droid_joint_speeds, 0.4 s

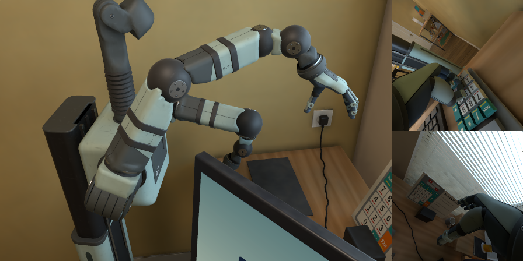R joints 155 -15 32 59 39 -54 -4, 562 15 565, 0 0 -100, 100 0 0, 81, tips 13 -10 103, 18 89 104, 3 90 105, -11 90 102. L joints 86 -14 -50 106 -61 -21 -163, 248 309 29, 1 -1 -100, 97 26 1, 0, tips 15 -33 91, 16 -43 92, 5 -37 63, -8 -34 56. Torso joints 736. Base. Camera 402 -822 1065, -16 81 -56, 99 16 -6

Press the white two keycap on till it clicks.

[-0.02, -0.01, -0.01, -0.03, 0.00, -0.01, 0.00, 0.00, 0.000, 0.000, 0.000, 0.000, 0.000, 0.000, 0.000, 0.000, 0.000, 0.000, 0.000, 0.000, -0.06, 0.04, 0.04, -0.10, 0.03, 0.01, 0.05, 1.00, 0.001, -0.009, -0.009, 0.002, 0.015, -0.009, 0.000, 0.000, -0.008, 0.000, 0.000, -0.008, -0.001, 0.000, 0.000, 0.000]
